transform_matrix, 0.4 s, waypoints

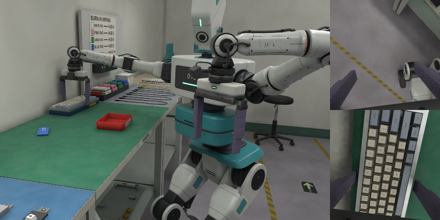R 357 -655 38, 0 0 -100, -59 81 0, 128. L 367 328 123, 0 0 -100, 0 -100 0, 128. Base. Camera 966 826 403, -62 -74 -25, -77 63 3
right matrix: -0.807 -0.590 -0.003 0.357 -0.590 0.807 -0.001 -0.655 0.003 0.001 -1.000 0.038; gripper: 0.128
left matrix: 1.000 0.001 0.000 0.367 0.001 -1.000 0.000 0.328 0.000 0.000 -1.000 0.123; gripper: 0.128
base: 0.000 0.000 0.000

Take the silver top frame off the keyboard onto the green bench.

right matrix: -0.804 -0.595 -0.002 0.356 -0.595 0.804 -0.003 -0.655 0.003 -0.001 -1.000 0.039; gripper: 0.104
base: 0.001 0.000 0.001
